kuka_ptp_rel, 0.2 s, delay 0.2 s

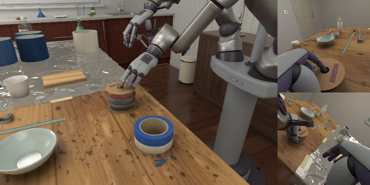R joints -28 39 92 -45 26 36, 609 0 185, 0 0 -100, 92 38 0, 106, tips 16 -12 136, 28 115 137, 5 116 138, -18 116 134. L joints -4 48 102 -115 45 166, 706 226 71, 44 -14 -89, -50 -86 -11, 28, tips 16 -14 137, 26 -85 138, 6 -33 86, -11 -28 78. Camera 770 892 378, -15 -88 -45, -99 17 -1

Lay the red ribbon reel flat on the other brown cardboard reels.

L: PTP_REL {A1 -1.69, A2 -2.51, A3 -0.51, A4 4.60, A5 -0.20, A6 -4.48}
L: GRIP(32.1)
L: SET_thumb({thumb_x -0.2, thumb_y -1.0, thumb_z 0.0})
L: SET_middle({middle_x 0.0, middle_y -0.2, middle_z 1.7})
